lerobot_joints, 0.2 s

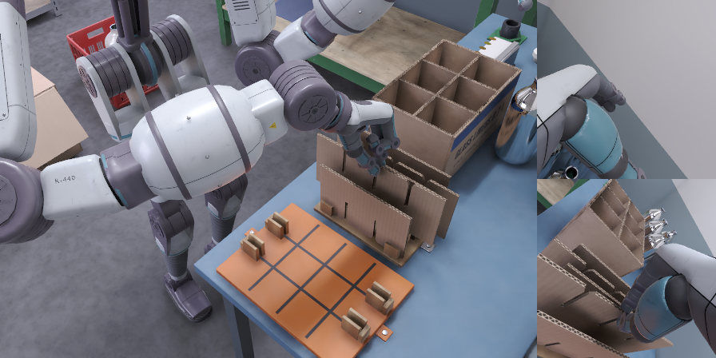R joints 56 32 -68 113 49 -53 -22, 551 111 918, 33 9 -94, 2 99 11, 0, tips 21 49 152, 25 68 155, 8 54 82. L joints 22 -3 28 133 0 -67 63, 627 442 1160, 89 -21 -40, -26 -96 -9, 119, tips 21 14 152, 30 -130 154, 6 -130 154. Torso joints 551. Camera 930 -455 1603, -52 43 -74, 67 74 -5
{"right_j1.pos": 55.7, "right_j2.pos": 31.5, "right_j3.pos": -68.5, "right_j4.pos": 113.5, "right_j5.pos": 49.4, "right_j6.pos": -52.7, "right_j7.pos": -21.7, "right_grip.pos": 0, "right_thumb_x.pos": 21.2, "right_thumb_y.pos": 49.2, "right_thumb_z.pos": 152.5, "right_index_x.pos": 25.0, "right_index_y.pos": 67.9, "right_index_z.pos": 155.0, "right_middle_x.pos": 8.4, "right_middle_y.pos": 54.1, "right_middle_z.pos": 82.5, "left_j1.pos": 21.9, "left_j2.pos": -3.3, "left_j3.pos": 28.3, "left_j4.pos": 133.1, "left_j5.pos": -0.1, "left_j6.pos": -66.6, "left_j7.pos": 63.0, "left_grip.pos": 100, "left_thumb_x.pos": 21.4, "left_thumb_y.pos": 13.5, "left_thumb_z.pos": 151.9, "left_index_x.pos": 29.9, "left_index_y.pos": -129.6, "left_index_z.pos": 153.6, "left_middle_x.pos": 5.8, "left_middle_y.pos": -130.1, "left_middle_z.pos": 154.5, "t1.pos": 550.9}

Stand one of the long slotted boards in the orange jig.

{"right_j1.pos": 56.5, "right_j2.pos": 31.5, "right_j3.pos": -68.1, "right_j4.pos": 114.3, "right_j5.pos": 50.1, "right_j6.pos": -53.8, "right_j7.pos": -21.2, "right_grip.pos": 0, "right_thumb_x.pos": 23.1, "right_thumb_y.pos": 53.2, "right_thumb_z.pos": 151.3, "right_index_x.pos": 25.6, "right_index_y.pos": 62.9, "right_index_z.pos": 152.9, "right_middle_x.pos": 8.4, "right_middle_y.pos": 54.6, "right_middle_z.pos": 80.2, "left_j1.pos": 21.9, "left_j2.pos": -3.3, "left_j3.pos": 28.2, "left_j4.pos": 133.1, "left_j5.pos": -0.2, "left_j6.pos": -66.6, "left_j7.pos": 63.0, "left_grip.pos": 100, "left_thumb_x.pos": 21.4, "left_thumb_y.pos": 13.5, "left_thumb_z.pos": 151.9, "left_index_x.pos": 30.0, "left_index_y.pos": -129.5, "left_index_z.pos": 153.6, "left_middle_x.pos": 5.8, "left_middle_y.pos": -130.1, "left_middle_z.pos": 154.5, "t1.pos": 550.9}
